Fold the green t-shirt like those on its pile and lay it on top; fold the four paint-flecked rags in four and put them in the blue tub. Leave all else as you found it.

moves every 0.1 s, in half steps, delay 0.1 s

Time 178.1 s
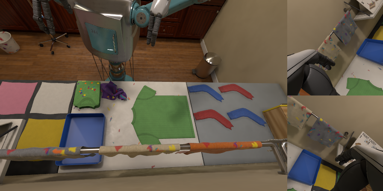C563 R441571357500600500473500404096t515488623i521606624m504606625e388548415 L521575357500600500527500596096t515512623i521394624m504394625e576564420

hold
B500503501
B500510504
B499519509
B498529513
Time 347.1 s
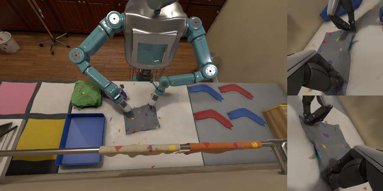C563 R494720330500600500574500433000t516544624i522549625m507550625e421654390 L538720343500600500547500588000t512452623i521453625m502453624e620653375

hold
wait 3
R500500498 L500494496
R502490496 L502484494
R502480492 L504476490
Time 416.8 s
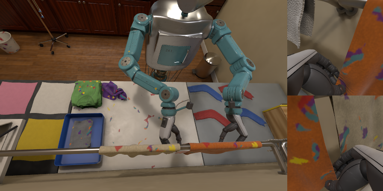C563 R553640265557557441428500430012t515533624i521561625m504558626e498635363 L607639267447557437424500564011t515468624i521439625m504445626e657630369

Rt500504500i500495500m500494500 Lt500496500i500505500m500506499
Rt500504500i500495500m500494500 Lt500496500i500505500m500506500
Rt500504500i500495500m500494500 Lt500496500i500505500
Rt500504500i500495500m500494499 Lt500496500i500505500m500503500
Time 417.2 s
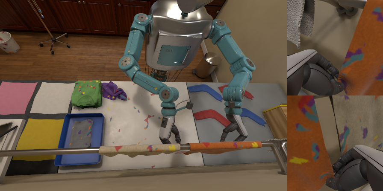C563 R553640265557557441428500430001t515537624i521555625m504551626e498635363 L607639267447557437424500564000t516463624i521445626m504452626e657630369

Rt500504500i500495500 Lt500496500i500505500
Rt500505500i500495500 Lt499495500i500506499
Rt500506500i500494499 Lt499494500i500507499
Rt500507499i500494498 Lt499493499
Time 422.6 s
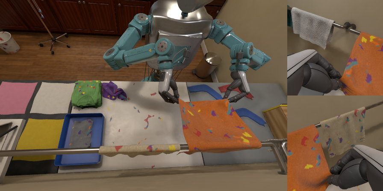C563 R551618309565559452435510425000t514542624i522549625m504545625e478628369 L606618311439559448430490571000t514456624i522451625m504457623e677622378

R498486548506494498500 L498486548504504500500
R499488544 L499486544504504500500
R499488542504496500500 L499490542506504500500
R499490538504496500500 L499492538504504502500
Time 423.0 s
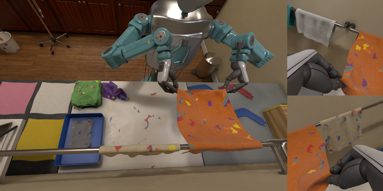C563 R550615320567560456438513423000t514542624i522549625m504545625e476626370 L605614323437561452432488573000t514456624i522451625m504457623e679619381

R499494522 L499494524
R500498508t505534482 L500498508502502500500
hold
hold
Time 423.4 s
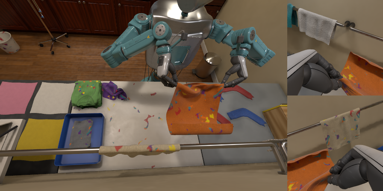C563 R550613325567561458439514422000t514543624i522550625m504545624e476626370 L605614327436561454434486574000t514456624i522451625m504457623e680619381

hold
hold
hold
hold
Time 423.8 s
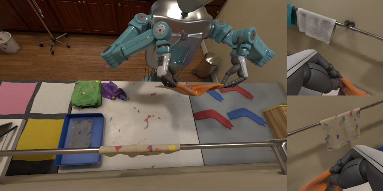C563 R550613325567561458439514422000t514543624i522550625m504545624e476626370 L605613327436561454434486574000t514456624i522451625m504457623e680619381

B493500500
B479500500
B463500500
B454499501
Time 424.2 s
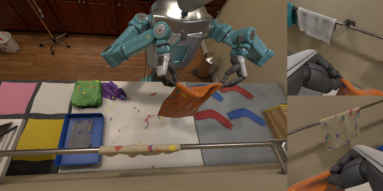C563 R550614329567561458439514422000t514543624i522550625m504545624e476626379 L605614331436561454434485574000t514456624i522451625m504457623e680619390

B454499501
B462500500
B476500500
L502502494
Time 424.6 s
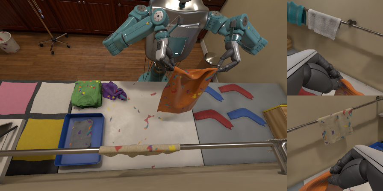C563 R549613349567561458439514422000t514543624i522550625m504545624e475626395 L604613352436561454434486574000t514456624i522451625m504457623e679619406

hold
hold
hold
hold
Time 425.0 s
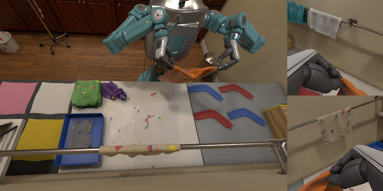C563 R549614349567561458439514422000t514543624i522550625m504545624e475626395 L604614351436561454434486574000t514456624i522451625m504457623e679619406

hold
hold
hold
hold
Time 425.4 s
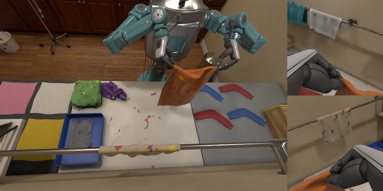C563 R549614349568561458439514422000t514543624i522550625m504545624e475626395 L604613351436561454434486574000t514456624i522451625m504457623e679619406

hold
hold
hold
hold
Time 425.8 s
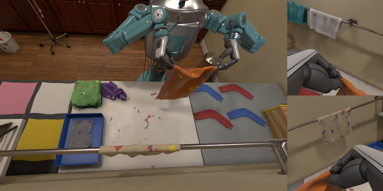C563 R549613349568561458439514422000t514543624i522550625m504545624e475626395 L604613352436561454434486574000t514456624i522451625m504457623e679619406

hold
hold
hold
hold
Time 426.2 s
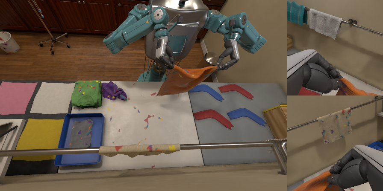C563 R549613349568561458439514422000t514543624i522550625m504545624e475626395 L604613352436561454434486574000t514456624i522451625m504457623e679619406

hold
B504494500
B512482501
B520470501
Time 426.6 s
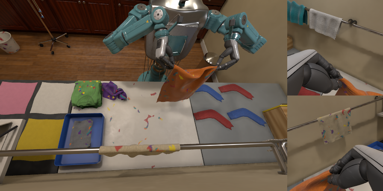C563 R549613349567561458439514422000t514543624i522550625m504545624e474626394 L604613351436561454434486574000t514456624i522451625m504457623e678619406

B526461501
B530454502
B532451502
B531452502
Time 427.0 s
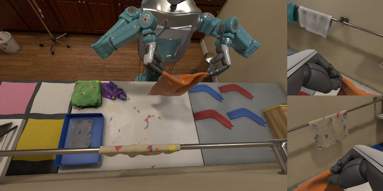C563 R531613336568561459440514422000t514543624i522550625m504545624e454626379 L586613338436561453433486573000t514456624i522451625m504457623e658619391

B529457502
B524464502
B517474501
B509485500
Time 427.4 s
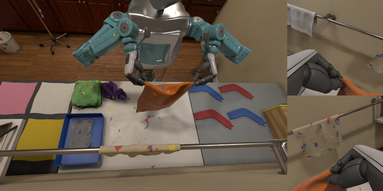C563 R514614323568561459440514421000t514543624i522550625m504545624e438626367 L569614325436561453433486573000t514456624i522451625m504457623e642619381

hold
hold
hold
hold
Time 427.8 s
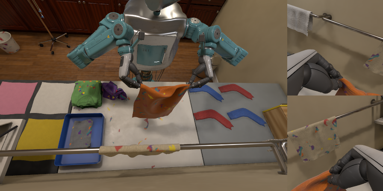C563 R512613322568561459440514421000t514543624i522550625m504545624e437626367 L567613325436561453433486573000t514456624i522451625m504457623e641619380

hold
hold
hold
hold
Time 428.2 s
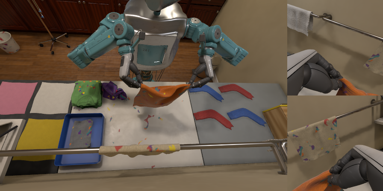C563 R512613322568561459440514421000t514543624i522550625m504545624e437626367 L567613325436561453433486573000t514456624i522451625m504457623e641619380

hold
hold
hold
hold
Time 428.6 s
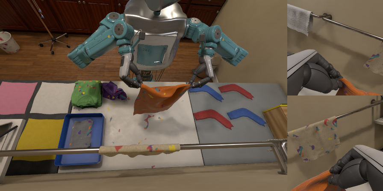C563 R512613322568561459440514421000t514543624i522550626m504545624e437626367 L567613324436561453433486573000t514456624i522451625m504457623e641619380

hold
hold
hold
hold
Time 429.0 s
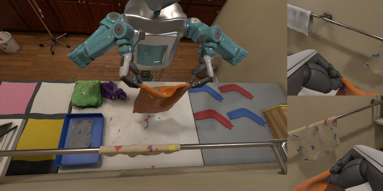C563 R512613322568561459440514421000t514543624i522550626m504545624e437626367 L567613324436561453433486573000t514456624i522451625m504457623e641619380

hold
hold
hold
hold
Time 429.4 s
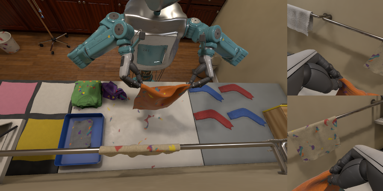C563 R512613322568561459440514421000t514543624i522550626m504545624e437626367 L567613324436561453433486573000t514456624i522451625m504457623e641619380

hold
hold
hold
hold
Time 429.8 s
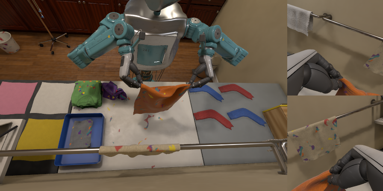C563 R512613322568561459440514421000t514543624i522550626m504545624e437626367 L567613324436561453433486573000t514456624i522451625m504457623e641619380

hold
hold
hold
hold
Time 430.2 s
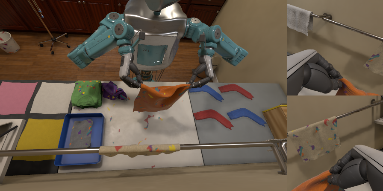C563 R512613322568561459440514421000t514543624i522550626m504545624e437626367 L567613324436561453433486573000t514456624i522451625m504457623e641619380

hold
hold
hold
hold
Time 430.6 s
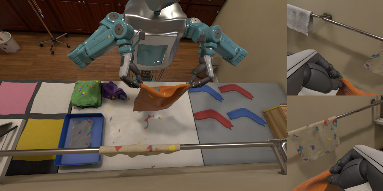C563 R512613322568561459440514421000t514543624i522550626m504545624e437626367 L567613324436561453433486573000t514456624i522451625m504457623e641619380

hold
hold
hold
hold
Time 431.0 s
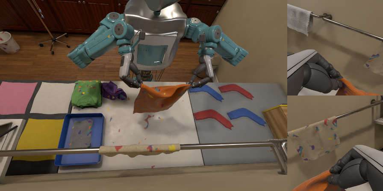C563 R512613322568561459440514421000t514543624i522550626m504545624e437626367 L567613324436561453433486573000t514456624i522451625m504457623e641619380

hold
hold
hold
hold
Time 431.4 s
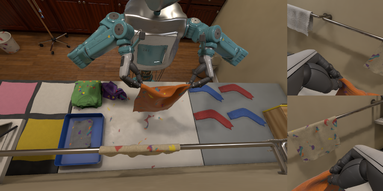C563 R512613322568561459440514421000t514543624i522550626m504545624e437626367 L567613324436561453433486573000t514456624i522451625m504457623e641619380

hold
hold
hold
hold
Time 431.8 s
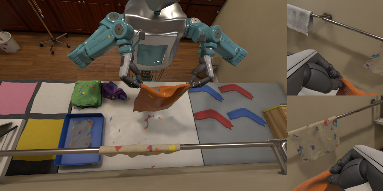C563 R512613322568561459440514421000t514543624i522550626m504545624e437626367 L567613324436561453433486573000t514456624i522451625m504457623e641619380

hold
hold
hold
R494506514504500500500e486492508 L494506512504500500500
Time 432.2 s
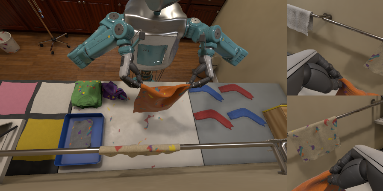C563 R512613322568561459440514421000t514543624i522550626m504545624e437626367 L567613324436561453433486573000t514456624i522451625m504457623e641619380

R487512526506500500500e471484515 L487512526506500500500
R483516533508500500500e463480521 L483516533508502502500
R483518533510500498500e467482521 L483518533510502502500
R483518533510498498500e469492521 L483520531510502502500
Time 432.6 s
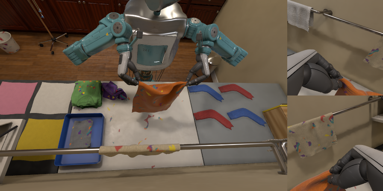C563 R509617328568563462440518422000t514543624i522550626m504545624e431622370 L564616331435563457434481573000t514456624i522451625m504457623e640619379

R483522531510498500500 L483524529510502500500
R481524529512498500500 L481524527510502500500
R481526527512500500500 L481528527512502500500
R481526525512500498500 L481528525512502502500e492498496
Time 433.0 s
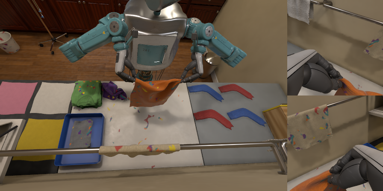C563 R505622335569565468441524423000t514543624i522550626m504545624e426623374 L560622337434565462435476572000t514456624i522450625m504457623e638620378

R481528523510498498500 L481530523512502500500e500488500
R483530521510498500500 L483530519510502500500e500492500
R485534518510498500500 L483532515510502500500e496504496
R486534514510498500500 L486534512508502500500
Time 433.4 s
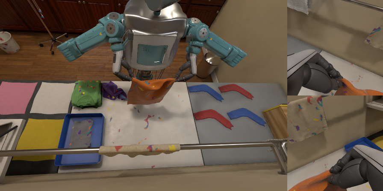C563 R501628339569567473442530425000t514543624i522550626m504545624e421626378 L556628341433567468436470571000t514455624i522450625m504457623e637619377

R488536512510498502500 L488534510508502500500
R490536508508498502500 L490536508508502500500
R494538504506498502500 L492538504506502498500
R494538502506498502500 L496538502504502498500
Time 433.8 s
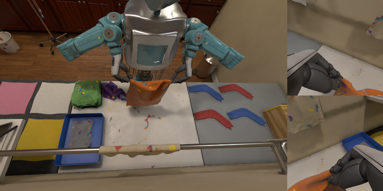C563 R499636341569569478442534426000t514544624i522550626m504545624e418630381 L554636343433569472437467570000t514455624i522450625m504457623e636623376

R498538498 L498540498504502498500
R501542484502500502500 L501542484504502498500
R501544470502500504500 L501544470504502496500
R501544460504498504500 L501544458
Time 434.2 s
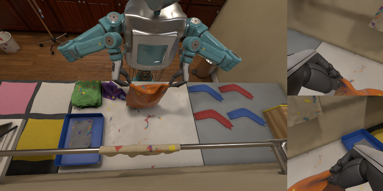C563 R499645338568571480442534426000t514544624i522550626m504545624e418634382 L554645340434571476437466570000t514455624i522450626m504457623e637628377

R502544454 L502544454502500498500
R501544456 L501544456502500498500
R501544458500500502500 L501542458500502498500
R501542460500498504500 L501542460500502498500
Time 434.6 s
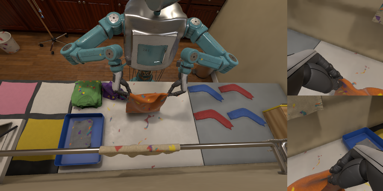C563 R499654329567572482442534426000t515544624i522550626m504545624e419639382 L554654331435572477437466570000t514455624i522450626m504457623e636633377

R501542460 L503542460500502498500
R501542460500498502500 L501540460498502498500
R501540460500498502500 L501540460498502496500
R501538462498496504500 L501540462500502496500
